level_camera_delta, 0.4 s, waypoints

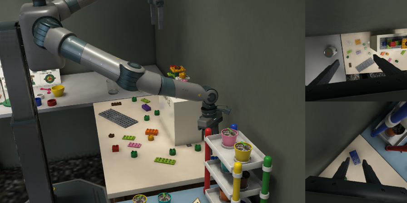R 230 845 1334, 10 99 -8, -66 0 -76, 48. L 6 408 1966, 0 100 0, 28 0 -96, 128. Base. Camera 911, -2 41 91, 100 5 0

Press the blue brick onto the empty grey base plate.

R505513500498438497500 L500500500500500500500 B500500500
